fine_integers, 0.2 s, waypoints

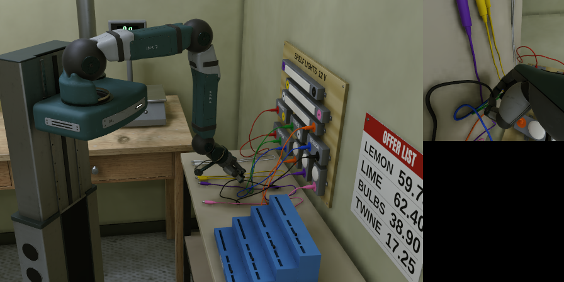R 382 420 31, 73 6 -68, -26 95 -19, 0, tips 18 38 106, 19 50 108, 7 43 72. Base. Camera 879 -1002 854, -37 83 -41, 91 41 2
38245,41956,3078,-3994,22840,-881,0,1776,3766,10640,1931,4998,10781,663,4338,7238,0,0,0

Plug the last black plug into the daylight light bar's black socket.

37160,41295,3948,-4091,22818,-844,30,1862,4692,10178,2142,4112,10210,663,4338,6949,1,2,-1
